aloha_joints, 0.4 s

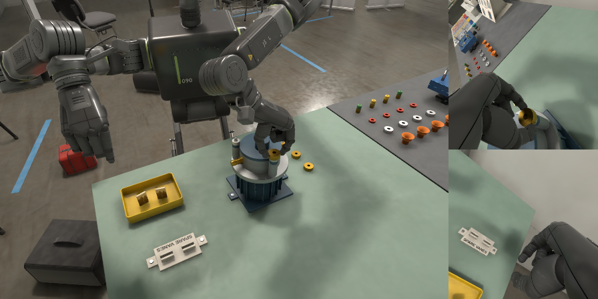R joints 119 50 -79 96 -95 82 -148, 565 -221 1049, 0 1 -100, 97 26 0, 7, tips 15 31 124, 15 63 125, 6 44 74, -10 40 66, -22 39 60. L joints 136 5 -127 71 112 -105 138, 560 126 979, 0 0 -100, 1 -100 0, 12, tips 15 -28 124, 15 -67 125, 7 -43 71, -10 -40 63, -21 -39 57. Torso joints 176. Base. Camera 1037 -51 1417, -76 10 -65, 17 98 -5
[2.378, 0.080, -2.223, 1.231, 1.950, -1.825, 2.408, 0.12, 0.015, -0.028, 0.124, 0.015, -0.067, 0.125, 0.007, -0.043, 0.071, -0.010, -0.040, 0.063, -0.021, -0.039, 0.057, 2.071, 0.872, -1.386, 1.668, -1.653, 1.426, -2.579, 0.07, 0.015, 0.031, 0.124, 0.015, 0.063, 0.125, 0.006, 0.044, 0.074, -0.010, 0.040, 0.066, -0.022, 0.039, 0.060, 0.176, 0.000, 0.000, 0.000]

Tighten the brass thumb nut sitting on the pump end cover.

[2.435, 0.367, -2.089, 1.677, 1.556, -1.460, 1.838, 0.00, 0.016, -0.037, 0.121, 0.017, -0.056, 0.122, 0.007, -0.044, 0.067, -0.010, -0.040, 0.059, -0.021, -0.039, 0.054, 2.069, 0.872, -1.387, 1.666, -1.654, 1.425, -2.581, 0.08, 0.014, 0.031, 0.125, 0.015, 0.063, 0.125, 0.006, 0.043, 0.073, -0.010, 0.040, 0.066, -0.021, 0.039, 0.060, 0.176, 0.000, 0.000, 0.000]
